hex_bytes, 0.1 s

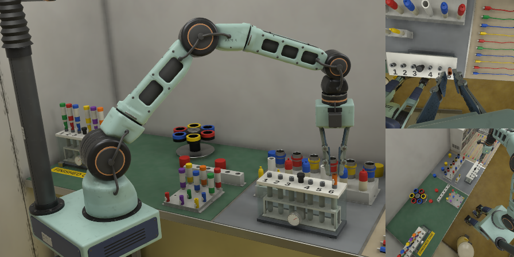R 338 584 1313, 1 100 0, 98 -1 -20, 20. Base. Camera 1640, -2 32 95, 100 7 0

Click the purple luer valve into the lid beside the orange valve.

8117BE78E800800800C8F800800800
